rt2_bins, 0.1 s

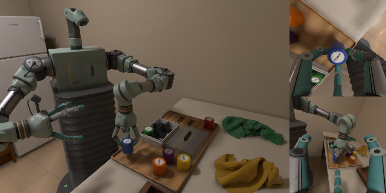R 472 -125 1066, -14 99 -7, 96 11 -27, 142, tips 0 -82 147, 71 41 147, -71 41 147. L 478 71 891, 0 0 -100, -1 -100 0, 48, tips 0 32 146, 28 -16 146, -27 -16 146. Base. Camera 1115 -216 1384, -80 48 -37, 52 86 -1

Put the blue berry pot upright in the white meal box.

0 128 128 128 128 128 128 0 128 128 128 128 128 128 128 128 128 125 152 148 128 129 111 196 128 128 128 128 128 128 128 128 128 128 128 128
